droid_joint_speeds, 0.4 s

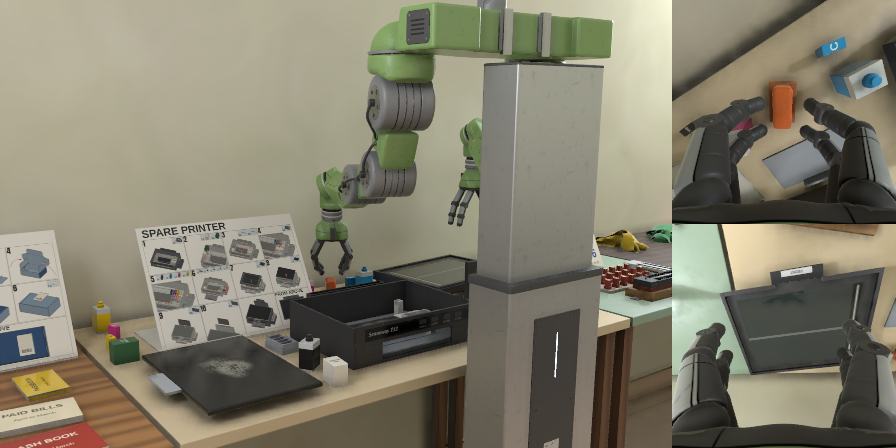R joints 29 -9 81 43 117 152 -2, 465 -409 213, 0 0 -100, 0 100 0, 126, tips 18 -74 147, 18 74 147, -18 74 147, -18 -74 147. L joints -20 26 38 26 32 -98 109, 629 -7 83, 13 -7 -99, -51 -86 0, 41, tips 18 29 146, 18 -28 146, -18 -28 146, -18 28 146. Torso joints 753. Base. Camera -1054 1137 567, 81 -56 -17, -57 -82 0

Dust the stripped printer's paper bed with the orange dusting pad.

[0.00, 0.00, 0.00, 0.00, 0.00, 0.00, 0.00, 0.00, 0.000, 0.000, 0.000, 0.000, 0.000, 0.000, 0.000, 0.000, 0.000, 0.000, 0.000, 0.000, 0.01, 0.14, -0.32, -0.08, -0.14, 0.34, -0.16, 0.67, 0.000, 0.000, 0.000, 0.000, 0.000, 0.000, 0.000, 0.000, 0.000, 0.000, 0.000, 0.000, 0.000, 0.000, 0.000, 0.000]
